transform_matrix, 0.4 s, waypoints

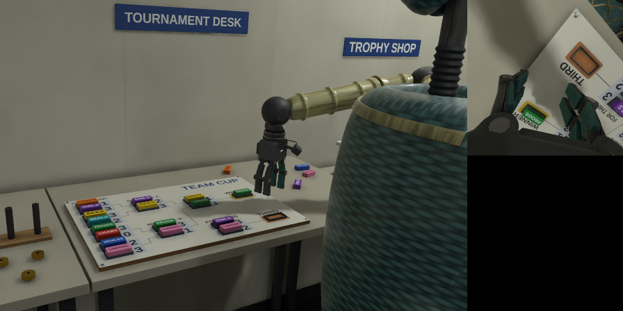R 609 -220 61, 0 1 -100, -21 98 1, 70. Base. Camera -266 729 545, 71 -64 -29, -66 -75 5
matrix: -0.977 -0.215 0.002 0.609 -0.215 0.977 0.008 -0.220 -0.004 0.007 -1.000 0.061; gripper: 0.070
base: 0.000 0.000 0.000

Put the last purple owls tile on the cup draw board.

matrix: -0.867 -0.499 0.008 0.661 -0.499 0.867 0.000 -0.380 -0.008 -0.004 -1.000 0.057
